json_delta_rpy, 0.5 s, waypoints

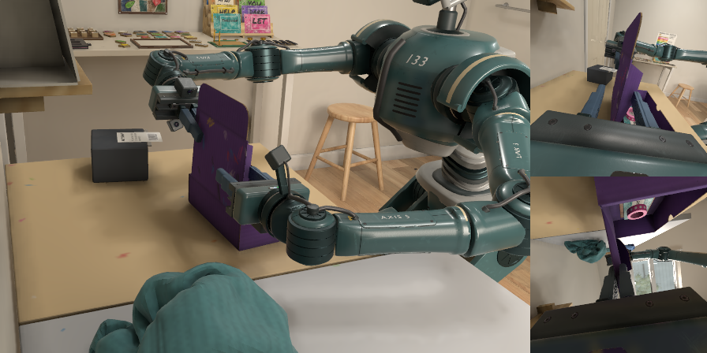R 566 119 947, -24 91 -35, -96 -28 -7, 6. L 532 266 927, 22 -97 0, -97 -22 -8, 47. Base. Camera 744 1059 1275, -28 -88 -39, -96 28 7

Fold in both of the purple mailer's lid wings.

{"right": {"position": {"x": 0.9, "y": 1.2, "z": -1.0}, "rotation": {"roll": -0.2, "pitch": -0.2, "yaw": -0.3}, "grip": 0.00}, "left": {"position": {"x": 3.1, "y": -7.9, "z": 0.2}, "rotation": {"roll": 0.1, "pitch": 0.3, "yaw": -1.2}, "grip": 0.24}}
